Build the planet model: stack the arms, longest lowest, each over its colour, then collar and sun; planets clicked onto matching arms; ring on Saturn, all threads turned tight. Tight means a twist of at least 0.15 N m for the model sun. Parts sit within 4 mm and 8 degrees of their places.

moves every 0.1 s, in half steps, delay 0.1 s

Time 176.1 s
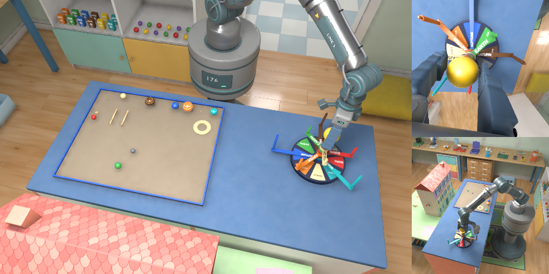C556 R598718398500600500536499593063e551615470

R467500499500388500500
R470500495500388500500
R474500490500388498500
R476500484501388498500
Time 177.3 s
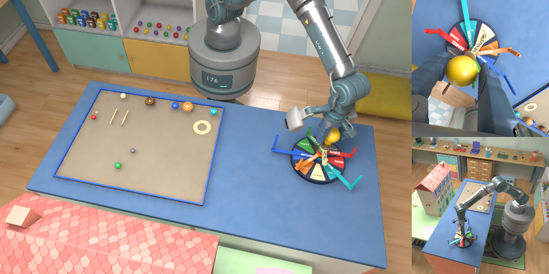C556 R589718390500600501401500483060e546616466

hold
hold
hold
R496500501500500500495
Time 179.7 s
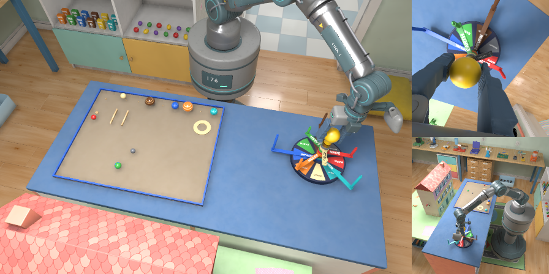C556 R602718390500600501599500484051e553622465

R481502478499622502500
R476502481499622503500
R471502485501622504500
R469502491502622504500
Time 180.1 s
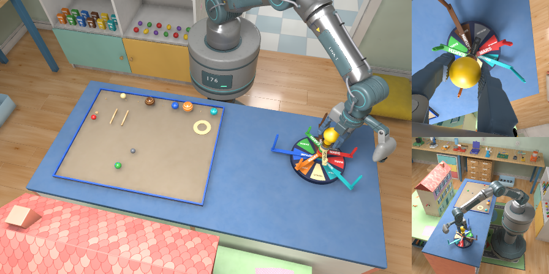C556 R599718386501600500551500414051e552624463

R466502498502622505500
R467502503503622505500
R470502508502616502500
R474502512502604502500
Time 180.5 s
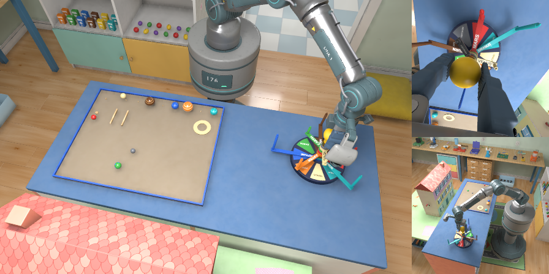C556 R594718385500600499459500409051e549621463

R483502510503566501500
hold
R494502502503504500500
hold
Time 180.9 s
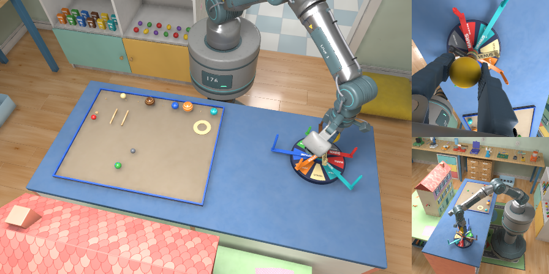C556 R592718386500600500434500425051e548620464

hold
R493502501502502499512
hold
R490500498
R493500495500492497500
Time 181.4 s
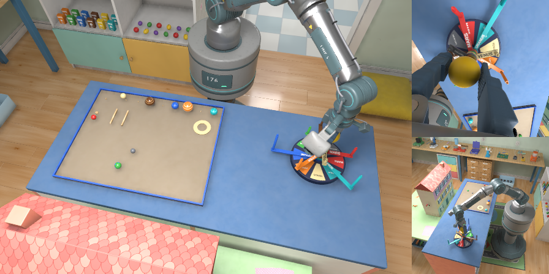C556 R591718386500600500434500425063e548620463

R506500492500454497500
R517500489499414498500
R525500490500392500500
R527500497499388498500
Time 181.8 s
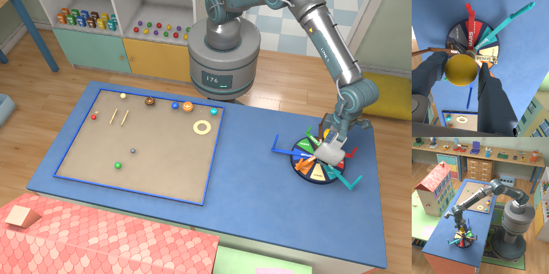C556 R593718383500600501468501405063e549622462

R528500504500388498500
R526500508498390498500
R526500513498390498500
R523500518499388497500
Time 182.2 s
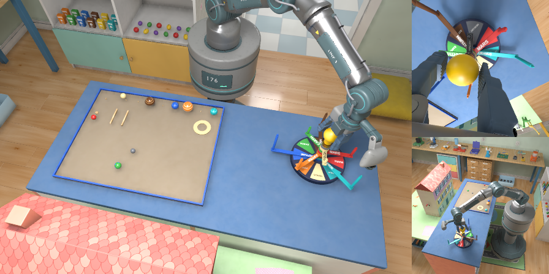C556 R599718384500600500546500411063e552625461

R518500524501388498500
R514498528500388497500
R508500530501388497500
R502500532499388498500
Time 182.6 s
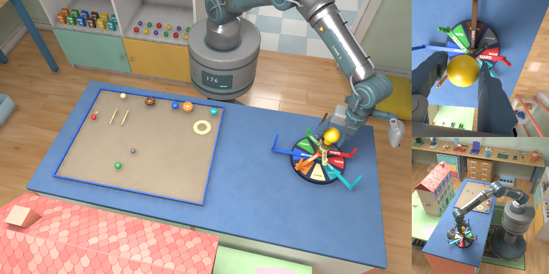C556 R603718389501600500596500471063e554624464

R496500531500390500500
R492498532500390498500
R486500528500388498500
R481500524501388498500
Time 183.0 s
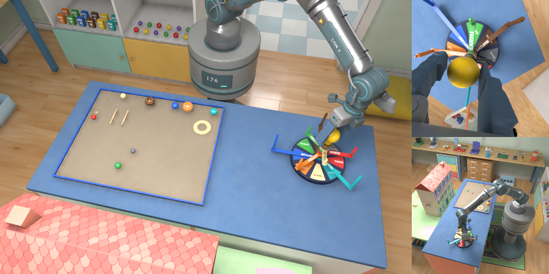C556 R602718395501600500588499548063e553619467

R475500522500388500500
R473500518500388500500
R470500512500388500500
R470500505500390500500
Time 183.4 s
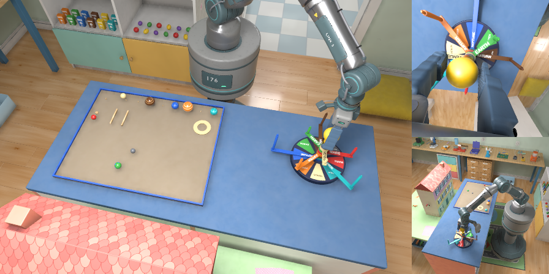C556 R598718398501600500526500597063e550614470

R469500499500390500500
R472500495500388500500
R474500490500388500500
R474500484500388500500
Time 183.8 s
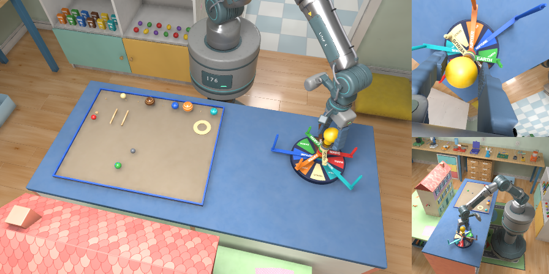C556 R592718397501600500449500586063e547612471

R478502479500388500500
R484502477499388499500
R492500475499388498500
R495500474499396498497
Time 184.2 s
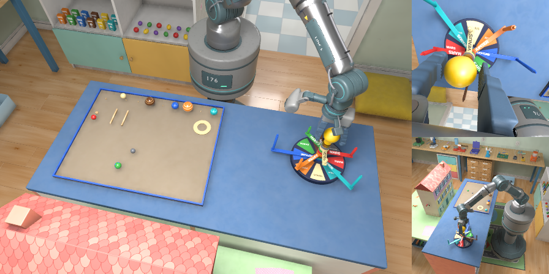C556 R588718393501600501403500523063e546614468

R502502486500434500500
R506500496498474500500
R506500503
R504500503498500500487
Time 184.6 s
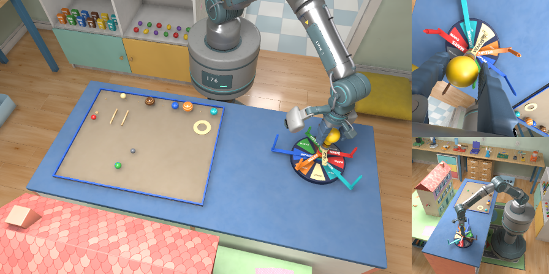C556 R589718390500600501401500483060e546617466

hold
hold
hold
R493502503500502500495
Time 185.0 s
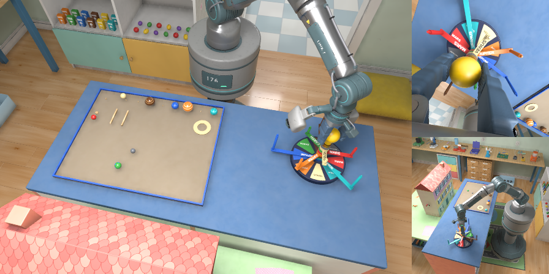C556 R590718390500600500401500483051e547616466

hold
hold
R494502513500548500500
R494502523500596500500
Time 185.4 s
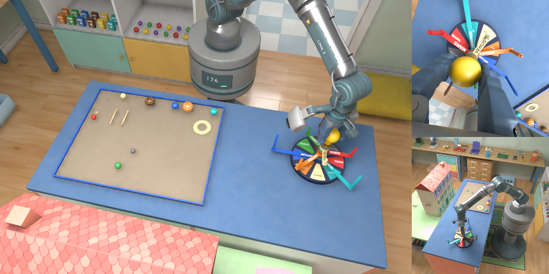C556 R590718390500600500401500486051e547616466

R500502528502622502500
R504502528502622502500
R509502524503624501500
R513502520503624501500
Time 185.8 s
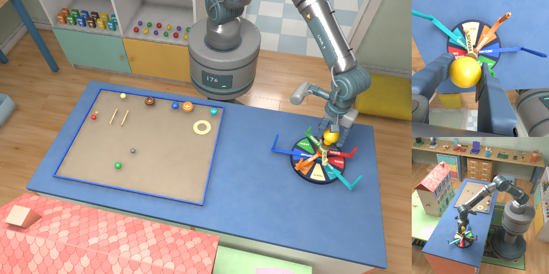C556 R591718395501600499423501564051e547613469

R519502515503624500500
R520500510504618500500
R515502505504592501500
R508502503504562501500
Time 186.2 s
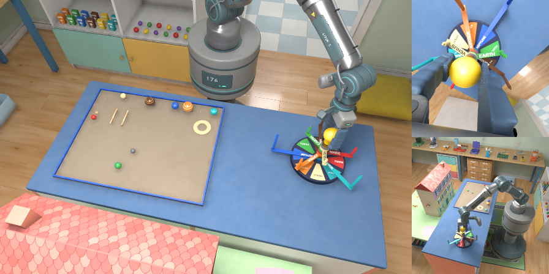C556 R596718397500600499496501600051e549613470

R504500502504546498500
R504500502504542498500
R504500499504542499500
R504502499504544499500
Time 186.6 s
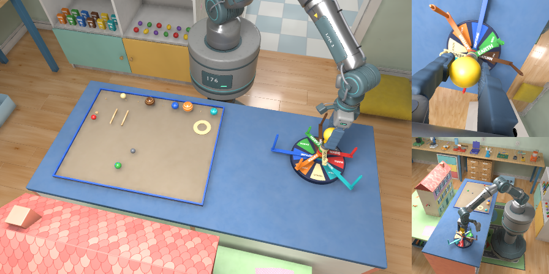C556 R598718397500600499528501596051e550614470

R504502499502544499500
R504502498502542499500
R504502498502542499500
R502502496502542499500
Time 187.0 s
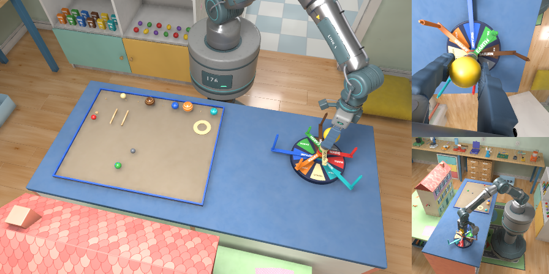C556 R599718396499600500554501584051e551616469

R502502496502542499500
R503502495502548499500
R506502489501574499500
R506502484501598499500
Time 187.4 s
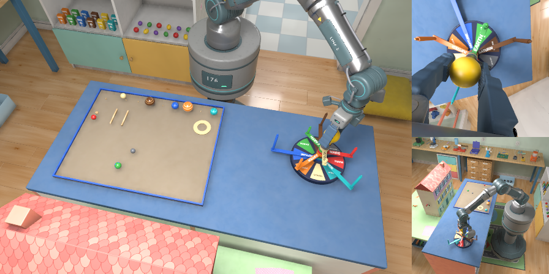C556 R601718395499600500578500562051e552618468

R504502483501588498500
R498502488499562497500
R496502491499546498500
R495502491500542500500
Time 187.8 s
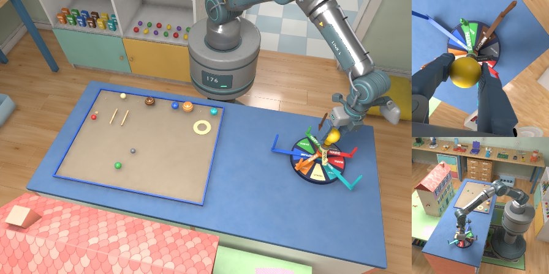C556 R602718392500600501599500512051e553621466

R495502492500542500500
R494502490500546500500
R491502486500566500500
R490502483500586500500
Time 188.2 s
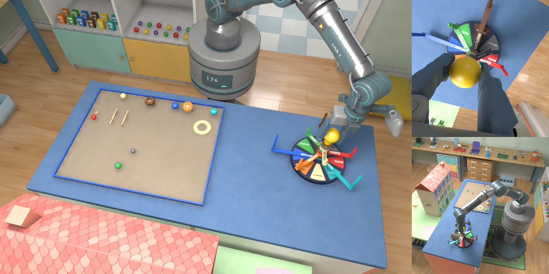C556 R602718390500600501598500480051e553622465

R485502483498590501500
R484502485499582503500
R483502490499572503500
R483502491500564503500
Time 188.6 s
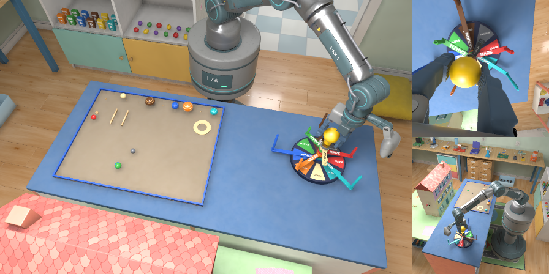C556 R600718386501600501569500428051e553624463

R484502494500556503500
R483502496502548501500
R486502497502542501500
R486502498501536503500
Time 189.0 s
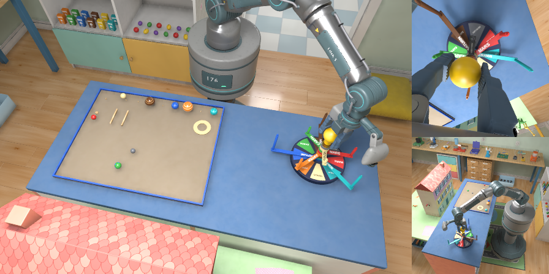C556 R599718385501600500538500407051e552624462

R487502500501532503500
R487502500502530501500
R488502499502528500500
R488502500502528500500
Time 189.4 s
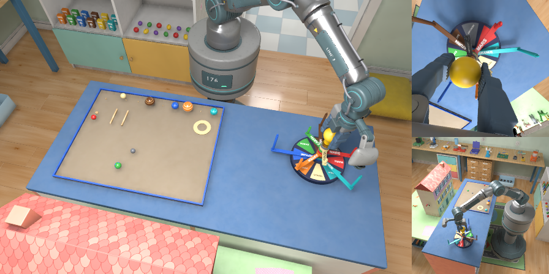C556 R597718385501600500516500401051e551623462

R488502500502528500500
R488502501502528500500
R488502502502528502500
R488502502502528502500
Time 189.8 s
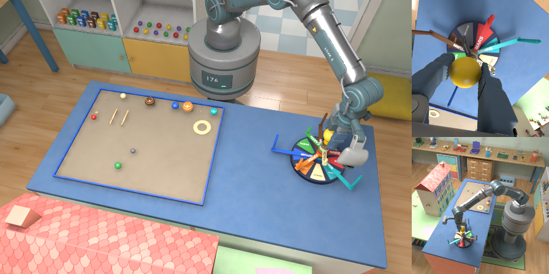C556 R596718385501600500496500400051e550623462

R488502503502528500500
R488502501502530500500
R486502502502530500500
R486502503502530500500
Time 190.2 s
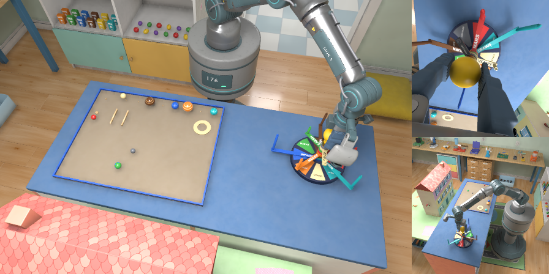C556 R594718385500600500474500403051e550622463

R486502504502530499500
R489502504502528499500
R489502504503522501500
R499500503500500500500
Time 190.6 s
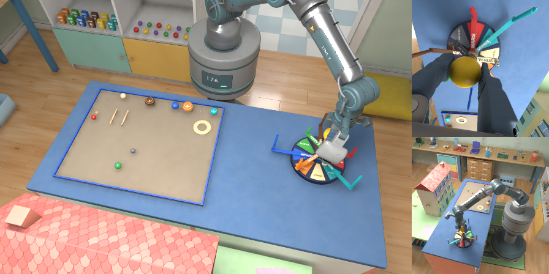C556 R594718385501600500459500409051e549621463

hold
hold
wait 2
R498500501499498498511
hold
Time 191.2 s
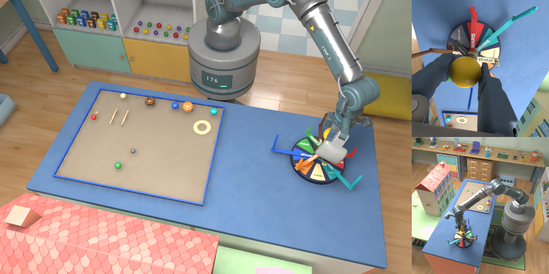C556 R594718385500600500460500408051e549621463

hold
hold
hold
R498498501
R497494499
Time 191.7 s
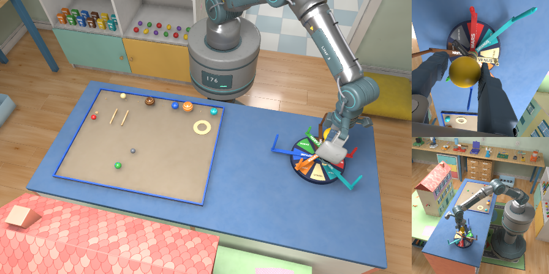C556 R594718385501600500461500408062e549621463

R497494499
hold
hold
R496496502
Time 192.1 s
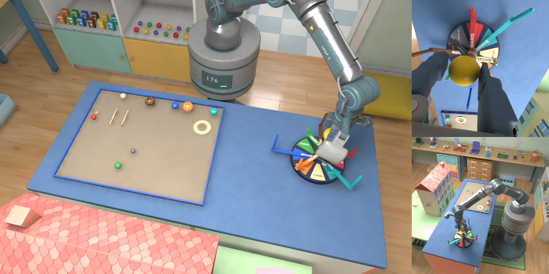C556 R593717384501600500461500408062e549621463

R496472502
R492446501
R470428502
R440430501498500501497
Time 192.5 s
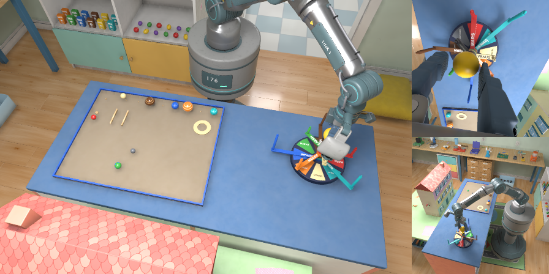C556 R592710384501600499461500408062e548619464

R409458501
R392494500499500503500
R384520499499500503500
R384526497498500501496
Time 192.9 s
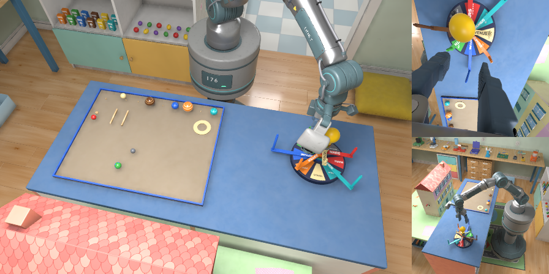C556 R574704384500600498461499408059e539611468

R382526498496500502500
R383526500
R384526499
R384526497499500503496
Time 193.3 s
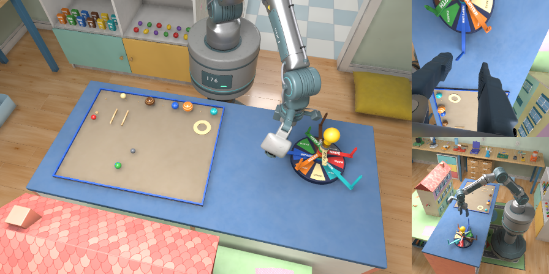C556 R550709383500600497461497408055e528606469

R384526497497500503500
R384526499
R384528499496500502500
R384528499496500502497
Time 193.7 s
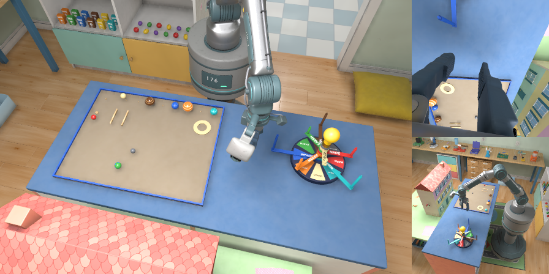C556 R526714382499600495461495408051e518605468

R384526500
R385528497499500503500
R385528497497500503500
R385526497496500502496
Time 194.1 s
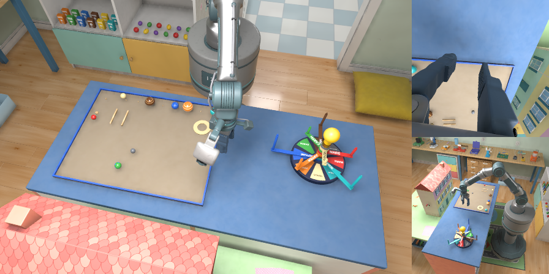C556 R502720381498600494462494408048e507606467

R384524498496500502500
R384528498
R386528499497500503500
R386528499497500503496
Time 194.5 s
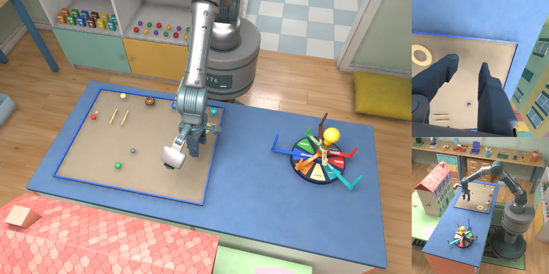C556 R478725381498600492462492408044e496609464

R385526497496500502500
R385526497496500502500
R385526497
R385528498497500503497
